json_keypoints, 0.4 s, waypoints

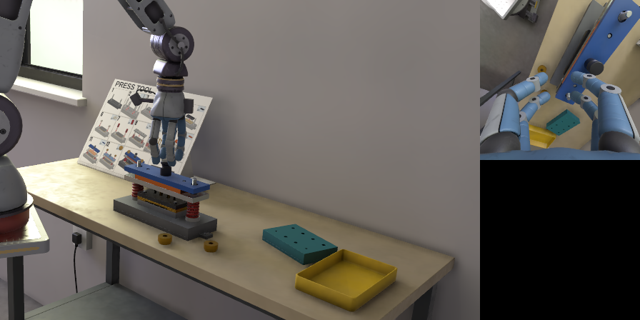R 669 19 981, 1 0 -100, 61 80 1, 35, tips 18 -26 146, 18 25 147, -18 25 147, -18 -25 147. Camera 214 -1160 1308, 46 85 -25, 89 -46 8
{"arm": {"points": [667.5, 19.2, 1101.3, 652.0, -2.3, 981.1, 685.2, 41.3, 981.5], "thumb": [18.4, -26.1, 146.4], "index": [18.4, 24.7, 146.7], "middle": [-18.4, 24.6, 146.9], "ring": [-18.4, -25.3, 146.8]}}

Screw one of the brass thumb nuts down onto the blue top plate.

{"arm": {"points": [650.0, -35.7, 1028.7, 646.6, -57.7, 908.8, 654.8, -14.9, 908.6], "thumb": [18.4, -19.9, 145.1], "index": [18.4, 15.5, 144.7], "middle": [-18.4, 15.9, 144.9], "ring": [-18.4, -16.0, 144.8]}}
